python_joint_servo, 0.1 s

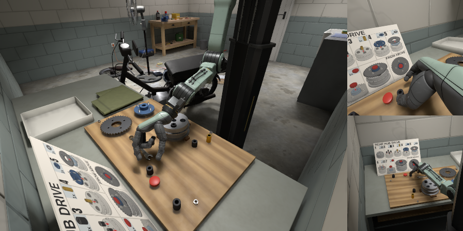R joints -40 10 81 -25 -41 89, 609 400 85, 27 64 -72, 92 -39 0, 29, tips 19 23 148, 20 90 150, 7 52 89, -13 49 80. Torso joints 747. Base. Camera 668 815 534, -29 -77 -56, -93 36 -2
arm.servo_j([-0.690, 0.181, 1.408, -0.439, -0.707, 1.557])
arm.gripper.move(0.029)
arm.move_thumb(0.019, 0.023, 0.148)
arm.move_index(0.020, 0.090, 0.150)
arm.move_middle(0.007, 0.052, 0.089)
arm.move_ring(-0.013, 0.049, 0.080)
torso.move(0.747)
base.move(0.000, 0.000, 0.000)

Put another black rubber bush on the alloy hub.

arm.servo_j([-0.697, 0.195, 1.359, -0.465, -0.680, 1.591])
arm.gripper.move(0.028)
arm.move_index(0.020, 0.089, 0.150)
